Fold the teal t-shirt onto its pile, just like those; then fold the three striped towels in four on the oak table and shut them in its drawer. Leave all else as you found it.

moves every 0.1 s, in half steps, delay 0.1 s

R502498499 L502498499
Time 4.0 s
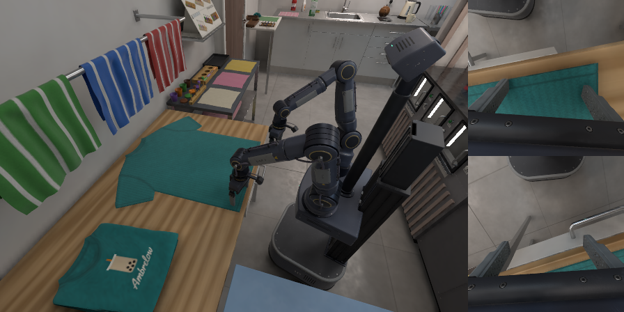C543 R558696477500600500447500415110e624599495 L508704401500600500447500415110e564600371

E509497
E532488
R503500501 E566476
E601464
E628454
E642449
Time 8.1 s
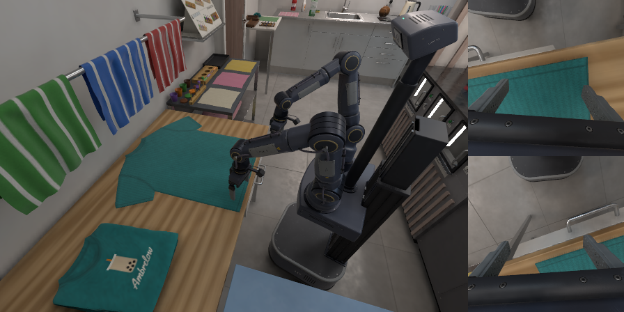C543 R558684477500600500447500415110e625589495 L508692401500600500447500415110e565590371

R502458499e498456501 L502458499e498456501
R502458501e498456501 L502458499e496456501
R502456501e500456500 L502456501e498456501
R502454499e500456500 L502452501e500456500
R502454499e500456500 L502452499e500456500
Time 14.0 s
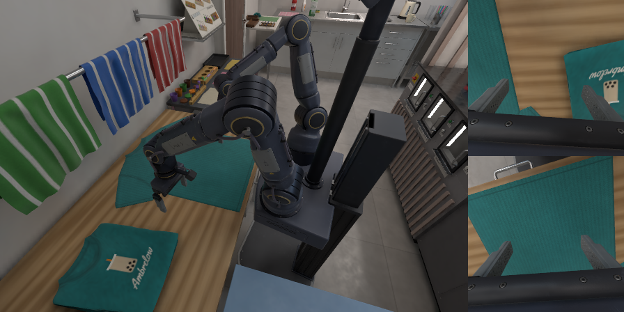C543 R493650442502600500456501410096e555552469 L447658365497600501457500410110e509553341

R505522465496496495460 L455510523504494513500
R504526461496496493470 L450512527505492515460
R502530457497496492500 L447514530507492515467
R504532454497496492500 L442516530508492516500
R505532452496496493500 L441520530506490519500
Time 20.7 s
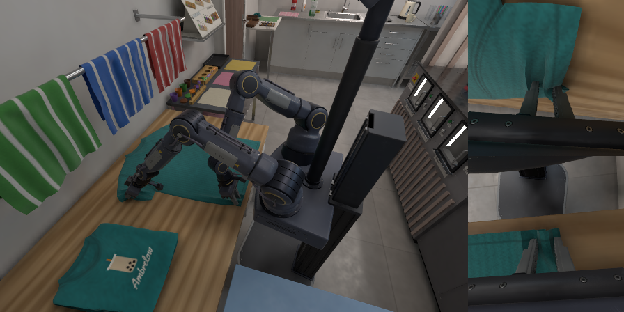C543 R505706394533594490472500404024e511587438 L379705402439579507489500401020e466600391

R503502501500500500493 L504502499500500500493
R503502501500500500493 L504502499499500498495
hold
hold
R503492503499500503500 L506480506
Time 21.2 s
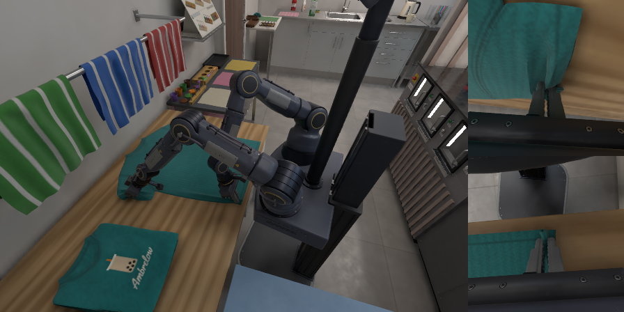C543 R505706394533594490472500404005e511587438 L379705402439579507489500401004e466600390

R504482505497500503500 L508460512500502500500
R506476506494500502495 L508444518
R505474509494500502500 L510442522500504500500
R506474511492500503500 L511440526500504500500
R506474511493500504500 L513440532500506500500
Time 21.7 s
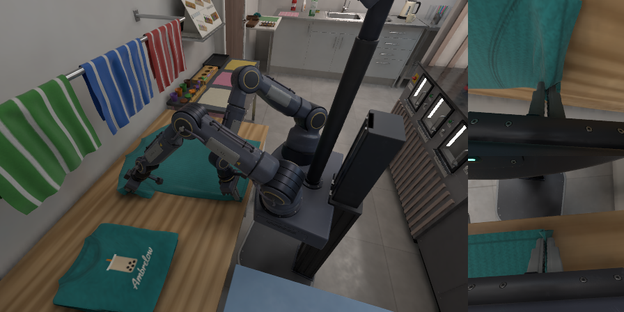C543 R505703395532594488472497404003e513584442 L380698405439579507488500401004e469593390

R506476513491500505500 L515440537500506500500
R507474515489500506500 L516438543500506500500
R508474518487500504500 L518442547500508500500
R509476520485500505500 L520446554500508500500
R510478522484500508500 L520448559500510500500
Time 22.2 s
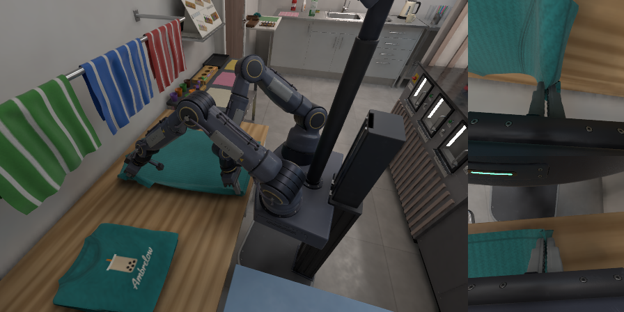C543 R506695399528594480472488405003e516578451 L383681415440579511482500402004e475583390

R510480524482500508500 L524452566500510500500
R511482526482500508500 L525460568500512500500
R511484528480500509500 L527466575500512500500
R511488526480500509500 L525478574500512500500
R511492528480502509500 L526484578501512502500
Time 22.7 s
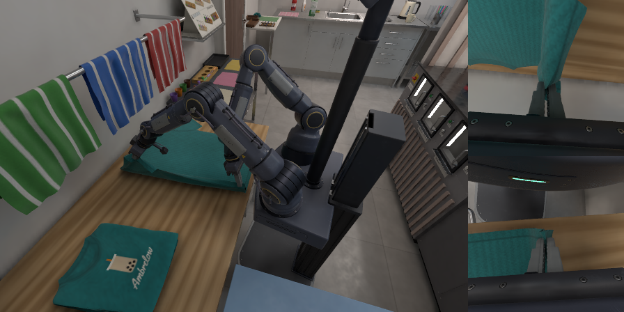C543 R508691405522591465474471408003e521576467 L388671432441579516473500404004e480579393

R511496528480502509500 L529494579500512500500
R511498528480502509500 L528502577500512500500
R511504528480500509500 L527514575500514500500
R511508528480500509500 L527520575501514502500
R510510524480500509500 L525528570501512502500
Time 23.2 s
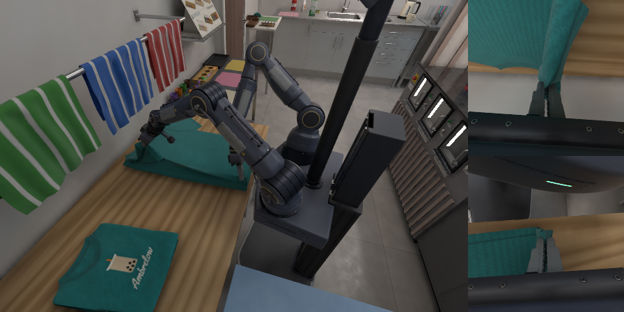C543 R510690413515584449475453415003e526580486 L394670452443579523463500407004e482582401

R510514522482502508500 L524534566500510500500
R510516522483502506500 L522542560500510500500
R509518520485502505500 L520546554500510500500
R506520517485500507500 L518552549500508500500
R507522515487500506500e521554550 L516552543502508499500
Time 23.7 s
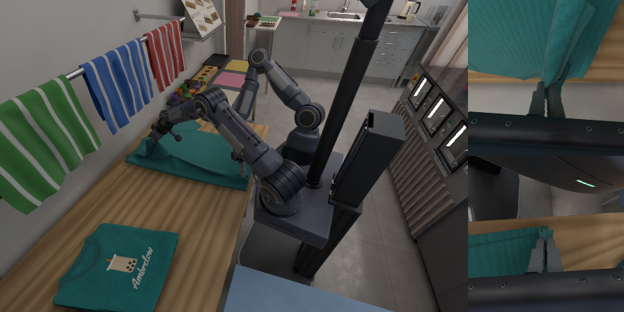C543 R512694419510576436478439424003e531592504 L399680469445579528454500411004e482592410

R506522513489502506500e521552544 L515554537
R506520511492502503500e518546534 L510552530501506502500
R504520507492500503500e513540527 L511552526
R503520508494500502500e512536523 L509550520500504500500
R504520505496500501500e508532516 L508546516
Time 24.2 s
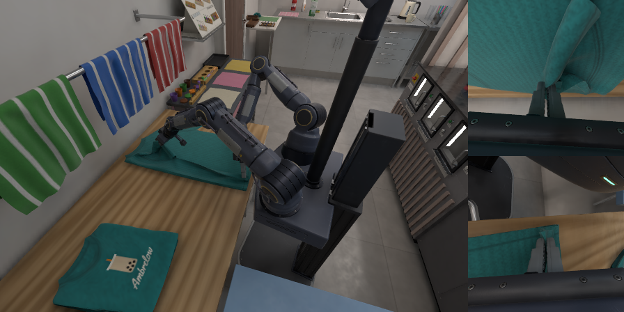C543 R513699422507571430479432430003e535604514 L401693479446579531450500413004e482605416

R503518503496500501500e504526511 L506542513500504500500
R503510501e503516508 L504524505
hold
hold
hold
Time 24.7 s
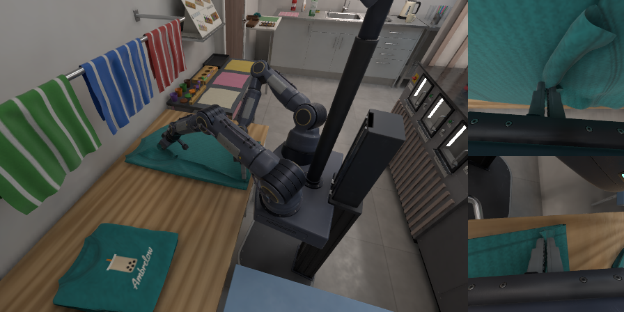C543 R514703424506568427480429432003e536609517 L402702482447579532448500415004e481612419

hold
hold
R501500496 L501500496
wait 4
R501498497501500502513 L501498497500500500518
hold
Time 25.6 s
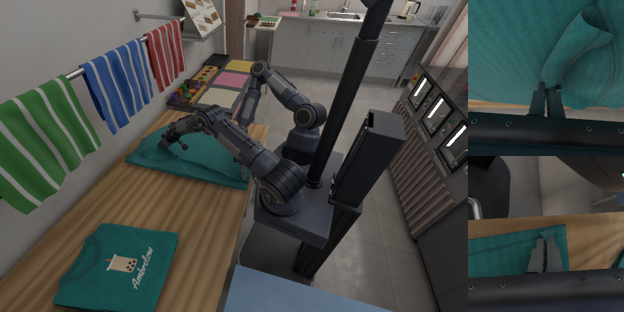C543 R514703423506568427480429432003e536609516 L402702482447579532448500415004e481612418

R501500497500500500500
hold
hold
hold
R500500500502500499500 L502498499
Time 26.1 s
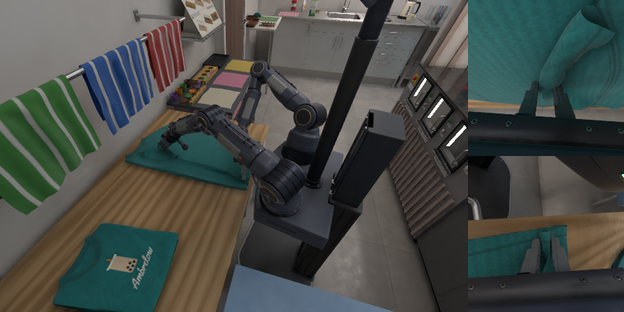C543 R514703423506568427480429432016e536609516 L402703482447579532448500415022e481612418

R501500502511500496500 L503500503
R503500503521500493500 L506500504
R504500505527500493500 L506500506
R505502509528500490500 L508498510
R506502513530500490500 L509498514
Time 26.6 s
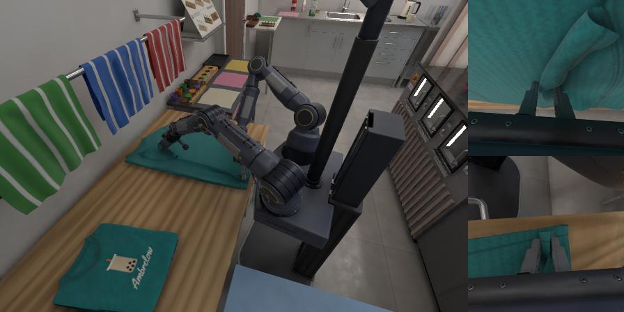C543 R514703424509576435478438424016e531600509 L403703483447579532448500415022e481613419

R507500515530500490500 L511498515
R507498515533500491500 L511500515
R508500518533500491500 L512498517
R510500524532500489500 L516498522
R512500530528500490500 L517496526
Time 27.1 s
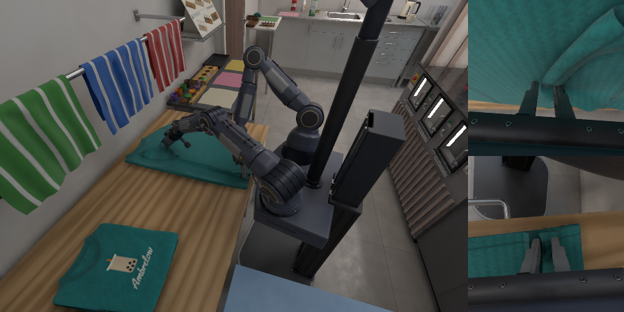C543 R515703428515590459474463411016e524583488 L405703487447579532448500415022e483615421

R513500534528500490500 L520496529
R515498537527500491500 L520496529
R510494537525500494500 L523490526499498498500
R507488534521498493500 L525482519499496496500
R503474527515498495500 L536462507496496493500
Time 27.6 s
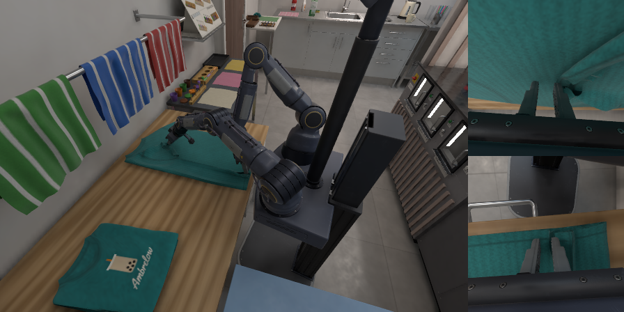C543 R518703437521596481472487405016e523574472 L409702495448579531449500414022e486619425

R497458524511500496500 L545442496495494491500
R496448525509500497500 L552428485494494489500
R495446529509500497500 L552428474494494489500
R496448537507500502500 L551434462494492487500e515418476
R494448546504500505500 L549438450493492485500
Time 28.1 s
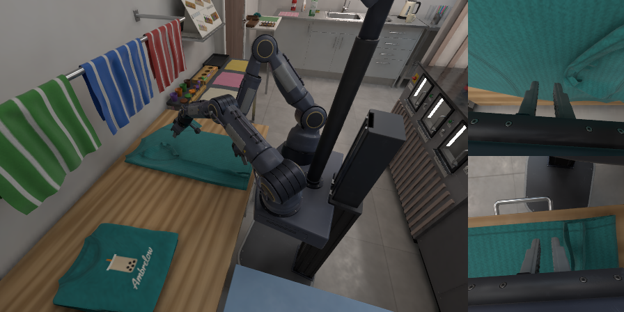C543 R517695444524597491472498404016e531566470 L419691494452584526452500412022e492603425

R496448556504500505500 L546444436491490484500
R496448563504500505500 L543446427491490486500
R498450568502500506500 L539448415493492485500
R499450572502500506500 L539450407493492485500
R499452572502500506500 L538454405494492487500
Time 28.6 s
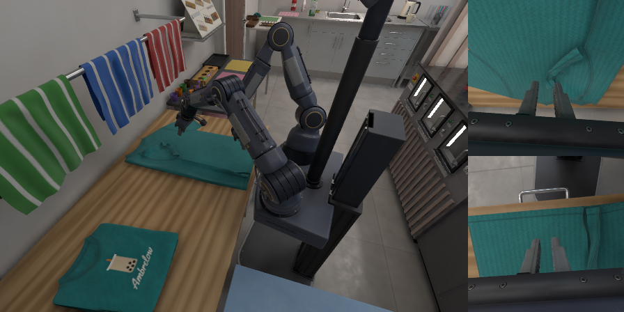C543 R515680459520598494472500404016e546558476 L432675478462591517460500409022e497582415

R498458564504500505500 L532460413494492489500
R500474538 L520476445496496493500
R500490513
hold
L499500498
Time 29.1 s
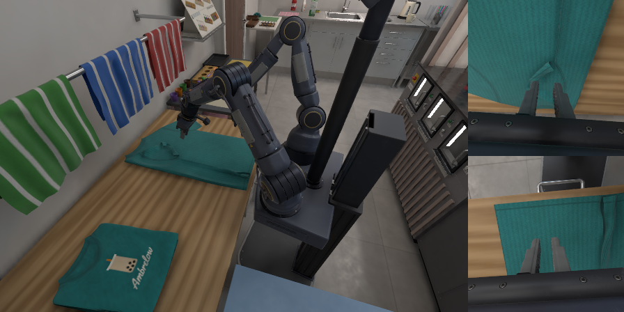C543 R514672472517599495472500404016e556556480 L439667463468594513464500407022e499569404

B500499501
B500492508
B500478521
B501463536
R504500505 B502450548
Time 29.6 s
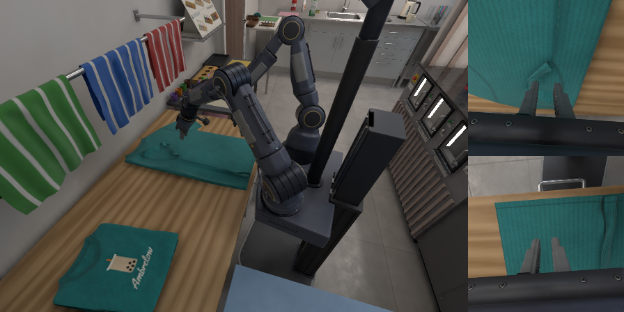C543 R513672473517598496474501403016e556556483 L438667461468594512466500406022e501569405

R504500505498500501500 B503443556
B503437561
B503436563
B503439560
B503446554
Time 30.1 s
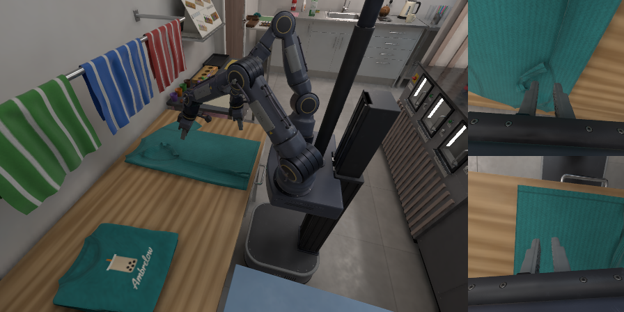C543 R511672487517598499494500400016e550556505 L439667462466594505485500401022e511570418

B502457542
B501469530
B500485514
hold
hold
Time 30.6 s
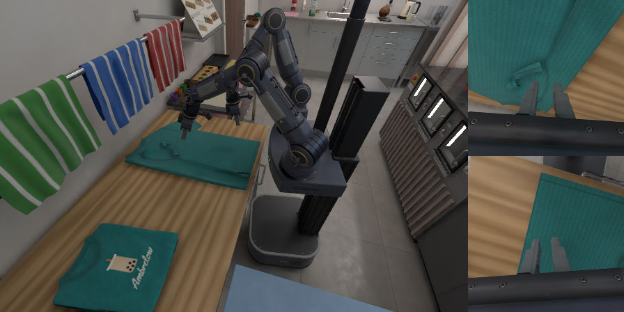C543 R507672496517598501507499400016e543556518 L439667461466594500498500400022e516569427

hold
hold
hold
hold
hold
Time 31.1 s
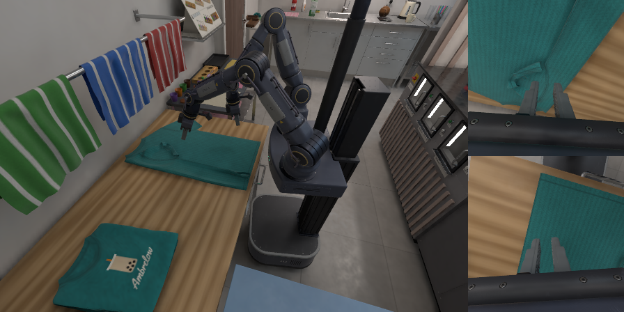C543 R507672496517598501507500400016e543556519 L439667461466594500498500400022e517569427

R494498512502502504522 L516498506500502498512
R487500528502506508500 L529500517498504494500
R481500539502508510500 L541500523498504490500
R477500545502510512500 L545500525498504490500
R470498549504512514500 L551500528498506488500
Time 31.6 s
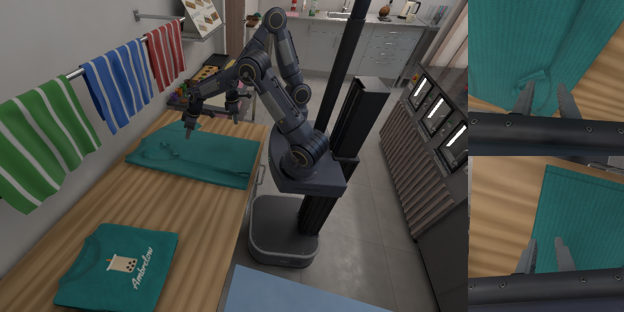C543 R503672502512599501503501400033e545555520 L445667465470595500496499400034e518569428

R468500551504512516500 L557502532498508488500
R464500557503512518500 L563502534498508486500
R460500559503514518500 L565504532497508484500
R458500559505516520500 L569506532497508482500
R454502561505516520500 L573508534497508482500
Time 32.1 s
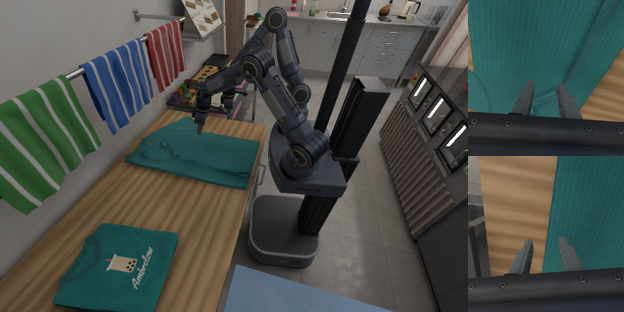C543 R494672516498600503491502400038e547556523 L459668473482598500489498401034e520568430

R450502560505516522500 L577508532497508482500
R446502560503516522500 L577508530497510482500
R444502558505518522500 L577510530497510480500
R444504556505518524500 L577510528497510480500
R442504552505518524500 L577512526497510480500
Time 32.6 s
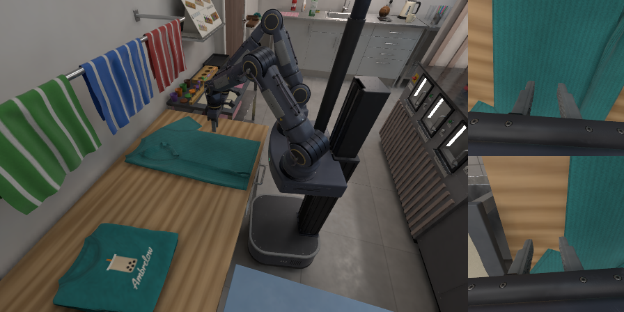C543 R479674531480598508476503403038e544558526 L478671483498600498481498402034e522568434

R438504550505518524500 L581512525497510480500
R437504546505516522500 L577514520497510480500
R437506542505512520500 L577514518497510480500
R437512540505508516500 L576518516498506484500
R437518536508506514500 L574520514498502488500
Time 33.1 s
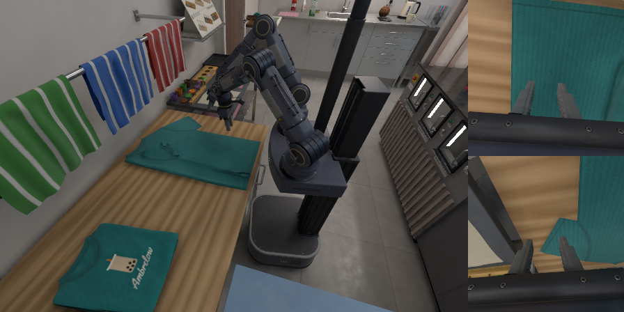C543 R464675542465593514464500407038e536562526 L495674489514599495473499404034e523571438

R437524532508504512500 L570526510498500490500
R437528528506504512500 L568532508496500490500
R439532524506504512500 L564538506496500492500
R439536520506504512500 L564540506498500492500
R442536514506502512500 L560542502498500492500
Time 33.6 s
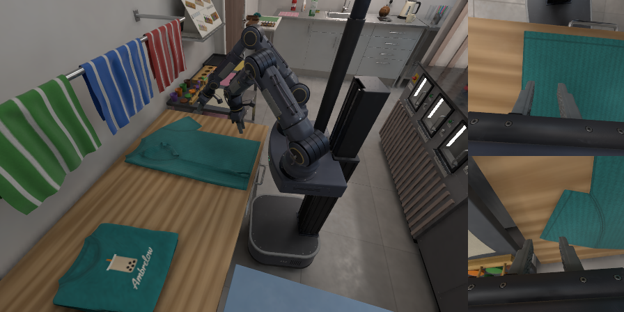C543 R446683551455587520459500409038e524572525 L515683493524597493472500404034e524573444

R446536514506502510500 L554542500498500492500
R450536510506504510500 L552542500498500494500
R452536509506504508500 L550542498498500494500
R456532505504502508500 L544538497498500494500
R460528505504502508500 L538534495
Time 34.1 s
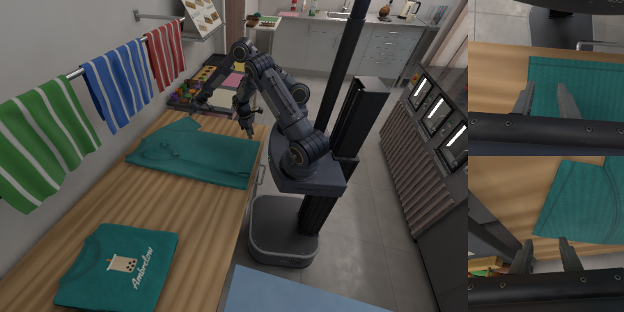C543 R432693554448582525457500410038e511585521 L528694494530595491472500404034e525578450

R464524503504502508500 L534530495500500496500
R470520499504502506500 L530524497500500496500
R484510500 L518514497
hold
R502498498
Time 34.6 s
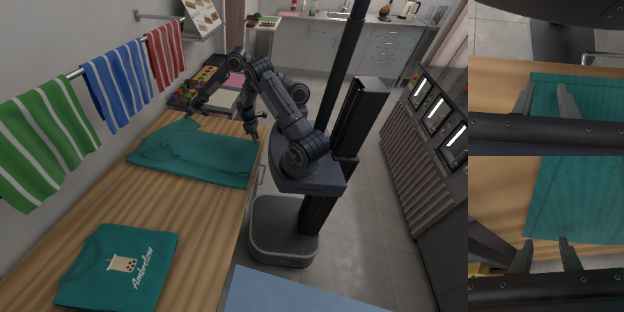C543 R424699554445579528455500411038e505594518 L534700494533594491472500404034e525582453

R502498496
hold
hold
R500496498
hold
R502496498
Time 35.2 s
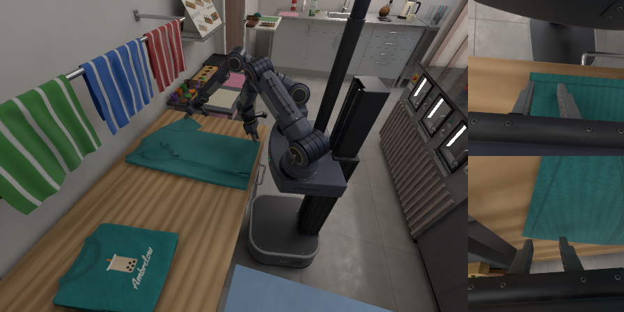C543 R424699554445579528455500410038e505594518 L534700494533594491472500404034e525582453

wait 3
R502502498 L502504498
R502506500 L502506498
R504510500 L502510498
R504512500 L500512500
R506514500 L500514500
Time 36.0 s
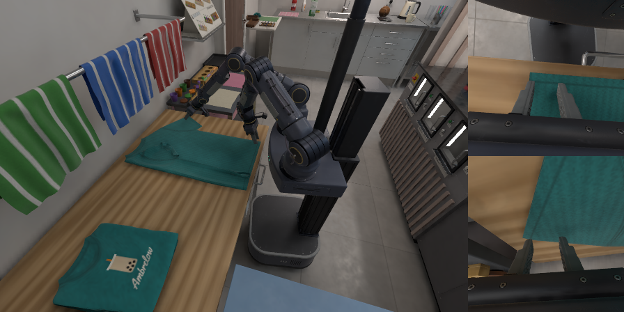C543 R424700555445579528455500410038e505595518 L534701494533594491472500404034e525583454

R506514502 L500512500
R506514502 L502512498
R506514500 L502512498
R504510500 L502510498
R504508500 L502508498
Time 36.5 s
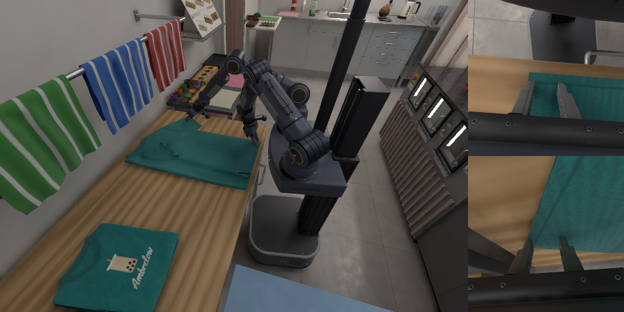C543 R425704555445579527455500410038e504598518 L534705494533594490472500404034e524586455

hold
hold
R502502498500500500490 L500504498500500500466
R498502492500500500490 L500504492
R497502484500500500490 L498502486
R493502478 L495504480
